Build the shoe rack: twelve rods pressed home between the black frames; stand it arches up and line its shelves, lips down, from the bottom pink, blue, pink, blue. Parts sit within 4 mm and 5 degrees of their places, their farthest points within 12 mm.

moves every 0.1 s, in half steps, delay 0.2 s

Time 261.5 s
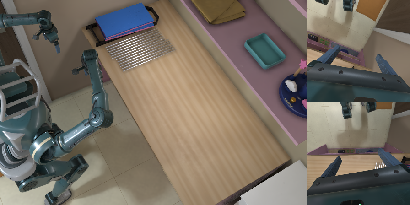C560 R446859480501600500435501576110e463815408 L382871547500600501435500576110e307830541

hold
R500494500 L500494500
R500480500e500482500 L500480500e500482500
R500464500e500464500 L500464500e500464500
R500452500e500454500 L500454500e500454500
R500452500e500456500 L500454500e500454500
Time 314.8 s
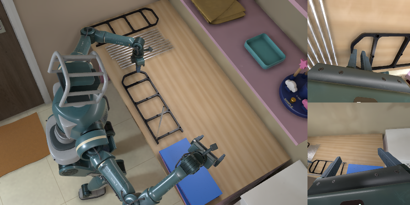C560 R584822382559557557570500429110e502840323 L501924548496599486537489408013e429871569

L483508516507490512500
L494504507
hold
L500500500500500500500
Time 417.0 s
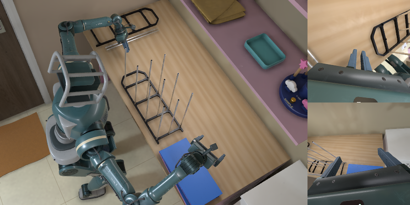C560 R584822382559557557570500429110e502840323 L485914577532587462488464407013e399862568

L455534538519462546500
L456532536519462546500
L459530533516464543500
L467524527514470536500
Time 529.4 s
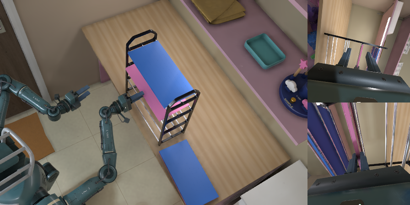C560 R509860467586487550511599506010e469883366 L440867473572506570504400504045e335860473

R509500506496500509500
R505500503496500509500
R501500502496500507500
R502500500497498505500
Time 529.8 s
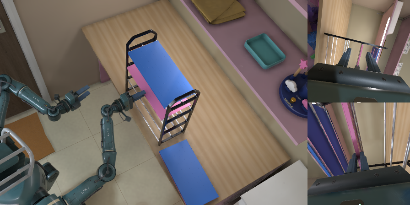C560 R511860469586494550505600503010e467881368 L440867473572506570504400504045e335860473

hold
hold
R500500500500500500520
hold
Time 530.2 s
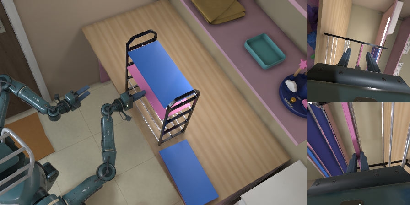C560 R512860469586497550503600502010e467881368 L440867473572506570504400504045e335860473

hold
hold
hold
hold
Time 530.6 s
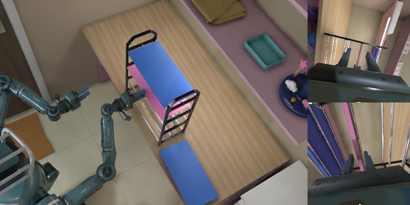C560 R512860469586497550503600502030e467881368 L440867473572506570504400504045e335860473

R498500500
R489500495
R477500484
R459504465500502502500
R456512444499504504500e528512464
R484528424496506509500e539514444
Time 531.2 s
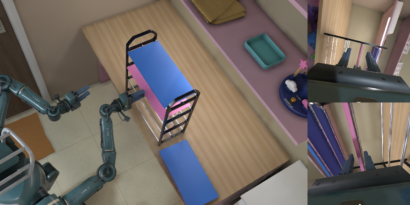C560 R509859467586497550503600502030e468881367 L440867473572506570504400504045e335860473

R523540409495508513500
R547548403494510517500
R552548402494512517500
R552550402494512517500
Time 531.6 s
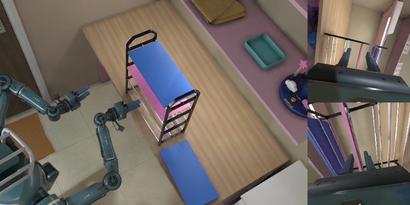C560 R506865452588503547497600500030e476885357 L440868473572506569504400504045e335861473

R549550403496512517500
R549548403496510517500
R551548405494510517500e517514418
R552550406494512517500e512510420
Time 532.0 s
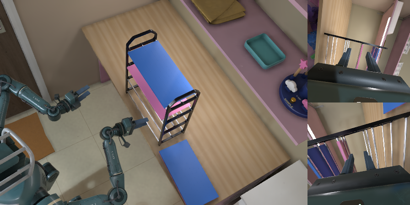C560 R518876429591517539483598496030e483892336 L440867473572506569504400504045e335861473

R552550408494512517500e507510421
R554552408494510517500e503510420
R555550411494510515500e501504424
R557552411494512515500
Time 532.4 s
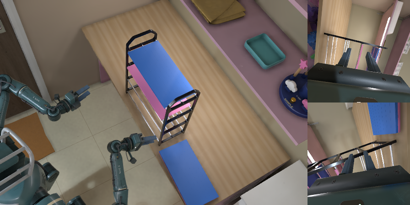C560 R529887409590530531470595494030e485894319 L440867473572506569504400504045e335860474

R559554414496510517500
R561552414496510517500
R560552416494510517500
R562554419494510515500
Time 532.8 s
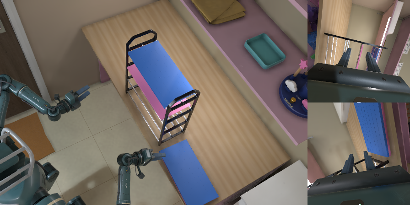C560 R541898391588542523459591493030e484894304 L440867473572506569504400504045e335860474

R562552419496510516500
R556550423496510516500
R548544434495508513500
R534532453496506509500
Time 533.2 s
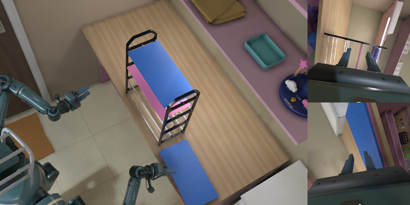C560 R554909373584553515448585493030e482894295 L440867473572506569504400504045e335860473

R522518470499504506500
R510508486
hold
hold
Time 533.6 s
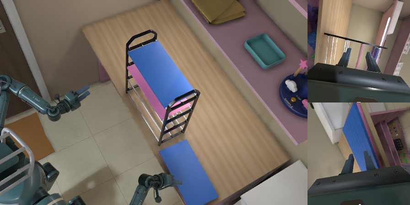C560 R561915364581558510443582493030e481894293 L440867473572506570504400504045e335860473

hold
hold
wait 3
R509502515
R517506529
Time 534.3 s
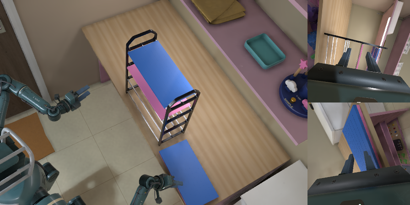C560 R561915364581558510443582493030e481894293 L440867473572506570504400504045e335860473

R529512549e514506557
R534514560e515506572
R531512555e512504567
R521510540
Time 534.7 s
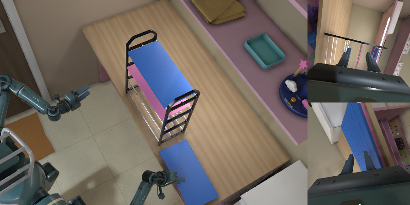C560 R566917373581558510442581493030e484896304 L440867473572506570504400504045e335860473

R510514517
R501518504
R498522500
R498522500
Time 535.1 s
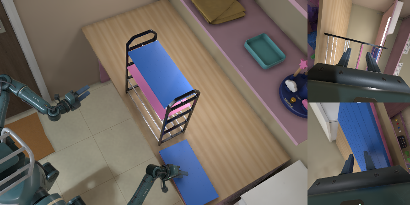C560 R569920379581558510443582493030e484896310 L440867473572506570504400504045e335860473

hold
R498514500
hold
hold
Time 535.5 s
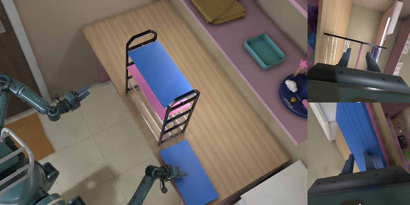C560 R569922379582557511444582493029e484898309 L439867473572506570504400504045e335860473

R498510500
R498506500
R493506496
R487508493
R489516493
R493516496
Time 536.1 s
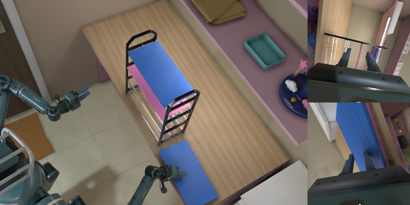C560 R567922378581557511443582493030e484898308 L440867473572506570504400504045e335860473

R489512495
R482512491
R478512488
R478510488
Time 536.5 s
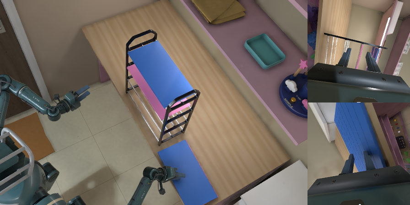C560 R566923377582557511443582493029e483898307 L439867473572506570504400504045e335860473

R485500492
R489488493
R489484487
R482484473
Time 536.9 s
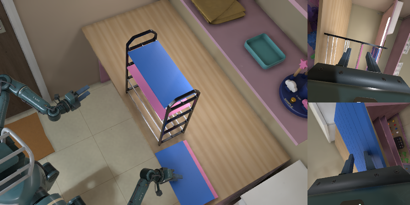C560 R562923375581557511443582493030e483898303 L440867473572506570504400504045e335860473

R470486455
R460482445
R463482451
R474488465
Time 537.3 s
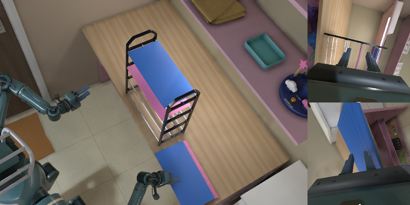C560 R556919367581558510443582493030e481896293 L440867473572506569504400504045e335860473

R488496483
hold
R500500500
hold
